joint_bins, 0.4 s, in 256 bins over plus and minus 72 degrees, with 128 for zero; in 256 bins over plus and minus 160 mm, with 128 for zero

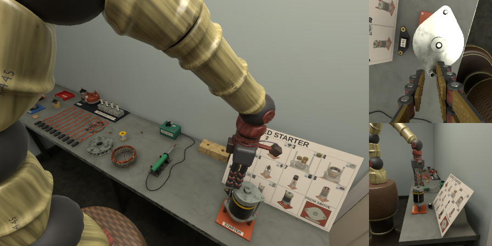R joints 32 1 29 103 0 48 -138, 443 -258 210, 0 0 -100, -96 -27 0, 19. Torso joints 205. Base. Camera 40 -297 710, 69 41 -60, 52 -85 2

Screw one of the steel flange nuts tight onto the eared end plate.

128 128 128 128 128 128 128 1 128 128 128 128
